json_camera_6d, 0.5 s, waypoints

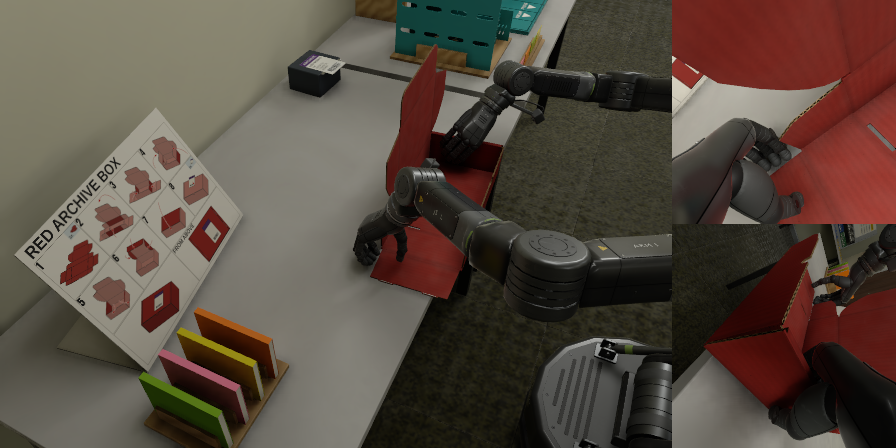R 290 -164 1368, -41 49 76, -45 62 -64, 10, tips 15 32 125, 21 56 124, 4 56 126, -12 56 122, -27 57 109. L 104 62 1153, 22 76 61, 88 12 -47, 39, tips 15 -20 124, 21 -73 126, 4 -74 125, -12 -75 122, -27 -77 109. Base. Camera 1647, -3 -72 -69
{"right": {"position": [0.290, -0.164, 1.368], "rotation": [0.790, 0.613, 0.030, -0.454, 0.616, -0.644], "gripper": 0.010, "thumb": [0.015, 0.032, 0.125], "index": [0.021, 0.056, 0.124], "middle": [0.004, 0.056, 0.126], "ring": [-0.012, 0.056, 0.122], "little": [-0.027, 0.057, 0.109]}, "left": {"position": [0.104, 0.062, 1.153], "rotation": [0.427, -0.639, 0.640, 0.877, 0.119, -0.466], "gripper": 0.039, "thumb": [0.015, -0.020, 0.124], "index": [0.021, -0.073, 0.126], "middle": [0.004, -0.074, 0.125], "ring": [-0.012, -0.075, 0.122], "little": [-0.027, -0.077, 0.109]}, "base": [0.000, 0.000, 0.000]}

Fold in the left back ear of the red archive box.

{"right": {"position": [0.293, -0.179, 1.354], "rotation": [0.836, 0.547, -0.050, -0.446, 0.624, -0.642], "gripper": 0.030, "thumb": [0.015, 0.024, 0.125], "index": [0.021, 0.068, 0.125], "middle": [0.004, 0.069, 0.126], "ring": [-0.012, 0.069, 0.121], "little": [-0.028, 0.070, 0.109]}, "left": {"position": [0.110, 0.042, 1.108], "rotation": [0.562, -0.598, 0.572, 0.806, 0.238, -0.542], "gripper": 0.040, "thumb": [0.015, -0.019, 0.124], "index": [0.021, -0.074, 0.126], "middle": [0.004, -0.074, 0.125], "ring": [-0.012, -0.074, 0.122], "little": [-0.027, -0.077, 0.109]}, "base": [0.000, 0.000, 0.000]}
